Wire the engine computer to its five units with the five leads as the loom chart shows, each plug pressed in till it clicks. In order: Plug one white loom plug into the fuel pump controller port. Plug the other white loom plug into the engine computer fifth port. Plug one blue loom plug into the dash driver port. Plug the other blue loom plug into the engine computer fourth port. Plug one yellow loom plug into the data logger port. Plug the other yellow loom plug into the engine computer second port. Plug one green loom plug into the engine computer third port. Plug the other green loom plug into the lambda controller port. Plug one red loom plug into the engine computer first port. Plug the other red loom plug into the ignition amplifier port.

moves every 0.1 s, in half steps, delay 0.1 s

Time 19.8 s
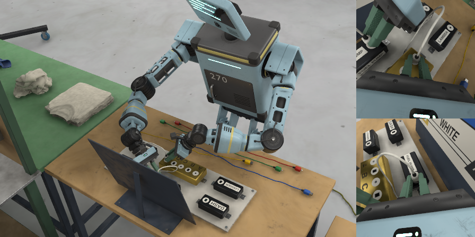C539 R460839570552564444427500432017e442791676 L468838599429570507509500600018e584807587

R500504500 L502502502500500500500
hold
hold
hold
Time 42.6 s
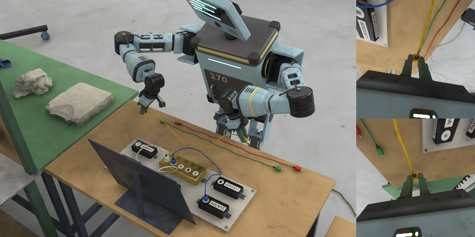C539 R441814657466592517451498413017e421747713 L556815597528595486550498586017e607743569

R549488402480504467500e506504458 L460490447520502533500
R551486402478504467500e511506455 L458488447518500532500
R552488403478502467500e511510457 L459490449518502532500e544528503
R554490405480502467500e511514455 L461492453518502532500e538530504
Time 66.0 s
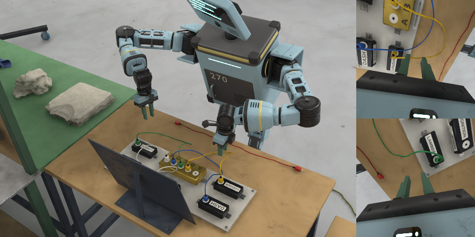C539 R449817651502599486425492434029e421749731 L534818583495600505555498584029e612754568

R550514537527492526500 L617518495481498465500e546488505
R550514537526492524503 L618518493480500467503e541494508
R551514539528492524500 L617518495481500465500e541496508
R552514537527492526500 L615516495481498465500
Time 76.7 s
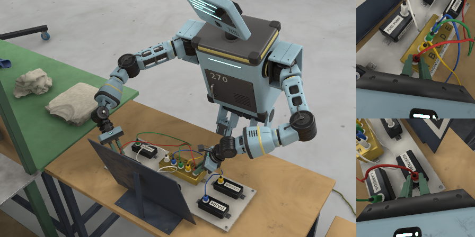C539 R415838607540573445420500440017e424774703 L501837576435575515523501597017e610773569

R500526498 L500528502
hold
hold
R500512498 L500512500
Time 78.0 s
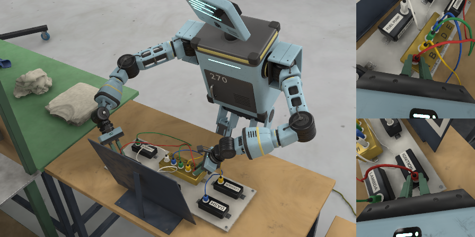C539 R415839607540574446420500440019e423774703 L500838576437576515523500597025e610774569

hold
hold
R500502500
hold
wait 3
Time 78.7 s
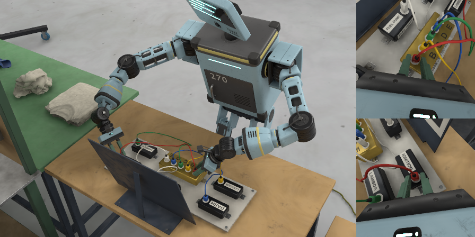C539 R415839607540574446420500440026e423775703 L501838576437576515523500597026e609774569

hold
hold
L500502500
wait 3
R494484507 L506490499
R489464516 L515474497
R486436520 L521452496
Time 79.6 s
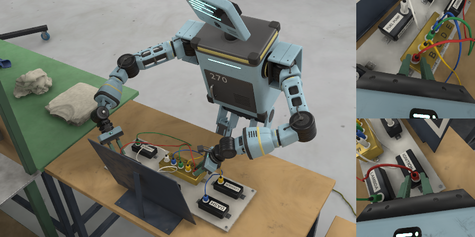C539 R414837608540574446420500440026e423774704 L501837576437576515523500597026e610773569

R488418520500500500503 L523440497e527464497
R494406519 L517426497
R503404523502500500507 L513420498500500500506
R514412540 L518418502
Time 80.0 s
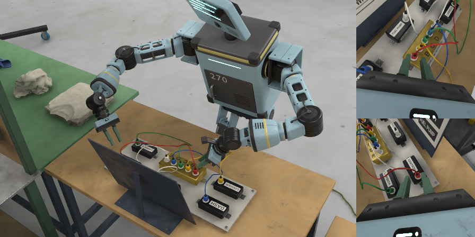C539 R412819612540574446420500441035e421766711 L505823575437576515523500597026e616767568

R520426561500500498510e493462574 L530422502500500500510
R526448581e498472591 L546432505
R530462592500498500510e504484599 L558442506502502498512
R532470594500498500500e510492600 L569454504
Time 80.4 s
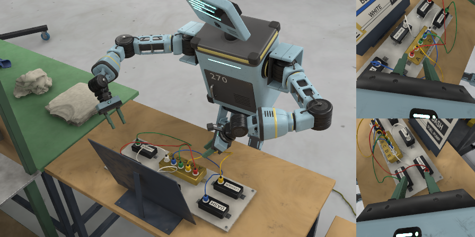C539 R417805626540574446419500441052e420758726 L513807576437576515523500597049e624760569

R530472592500500498508e517496597 L571460504500500500509
R529476588 L564472505
R525476577500498500503 L553474503500500500503
R519486557 L538486502
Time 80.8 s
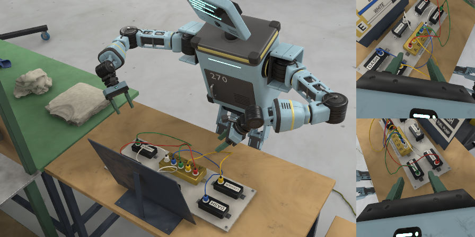C539 R424798645540574446419500441066e423757747 L528799576437576515523500597066e638756574

R511490535 L524488501
R505496517 L513494498
R501500504500500498500
hold
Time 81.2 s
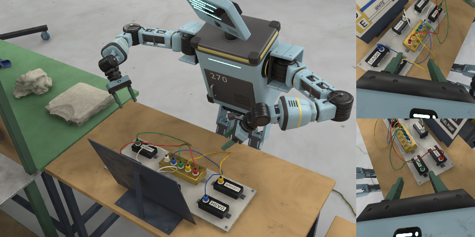C539 R426797652540574446420500440066e426758755 L532797576437576515523500597066e644756576

R500500500
hold
hold
hold
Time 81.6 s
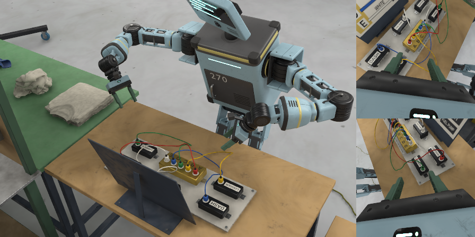C539 R426797652540574446420500441066e426758755 L532797576437576515523500597066e644756576

hold
hold
hold
hold
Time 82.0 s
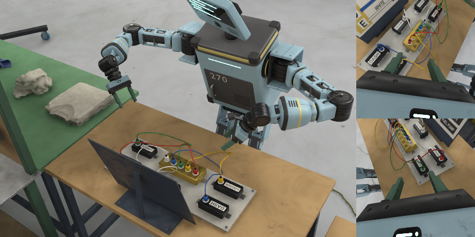C539 R426797652540574446420500441066e426758755 L532797576437576515523500597066e644756576

done
